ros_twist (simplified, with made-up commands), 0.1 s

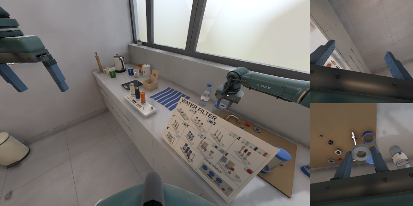R 578 -411 220, 18 -19 -97, 72 69 0, 41. L 377 314 463, 0 0 -100, 0 100 0, 110. Base. Camera 113 -4 607, 79 -1 -62, -1 -100 0

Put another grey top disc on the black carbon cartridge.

right_twist: {linear: {x: 0.000, y: 0.000, z: 0.000}, angular: {x: 0.00, y: 0.00, z: 0.00}}
right_gripper: {position: 0.031}
left_twist: {linear: {x: 0.000, y: 0.000, z: 0.000}, angular: {x: 0.00, y: 0.00, z: 0.00}}
left_gripper: {position: 0.110}
cmd_vel: {linear: {x: 0.136, y: 0.116}, angular: {z: 0.34}}
